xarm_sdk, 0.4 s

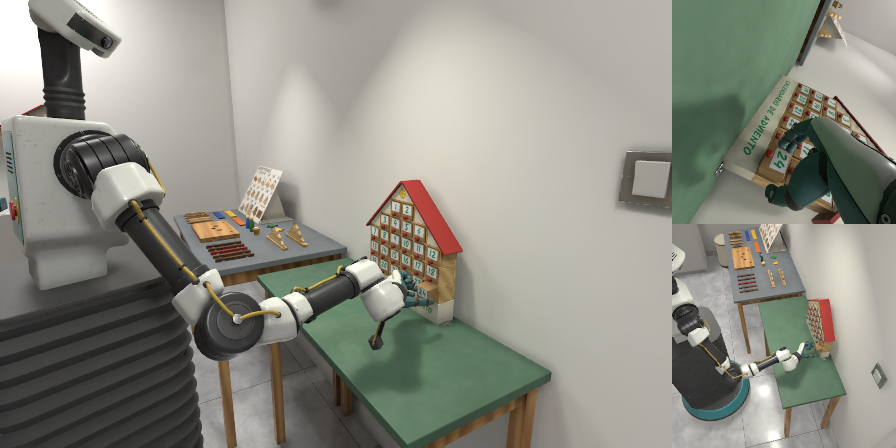R 625 -429 91, 90 -32 -29, 33 94 -1, 53, tips 15 13 125, 24 81 126, 6 81 125, -10 41 64, -22 39 57. Base. Camera -150 -897 506, 69 68 -24, 70 -71 -2
arm.set_servo_cartesian([625.1, -429.1, 90.9, -178.1, 73.2, 162.6])
arm.set_gripper_position(473)
arm.move_thumb(15.2, 12.7, 124.5)
arm.move_index(23.5, 81.0, 125.9)
arm.move_middle(6.5, 81.1, 125.5)
arm.move_ring(-10.3, 40.6, 63.7)
arm.move_little(-21.7, 39.4, 57.4)
base.move(0.0, 0.0, 0.0)

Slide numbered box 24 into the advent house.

arm.set_servo_cartesian([653.0, -445.2, 92.7, -178.2, 73.2, 162.5])
arm.set_gripper_position(467)
arm.move_thumb(15.3, 12.3, 124.1)
arm.move_index(23.5, 80.9, 125.9)
arm.move_middle(6.5, 80.2, 125.5)
arm.move_ring(-10.3, 40.4, 65.9)
arm.move_little(-20.7, 39.3, 59.6)
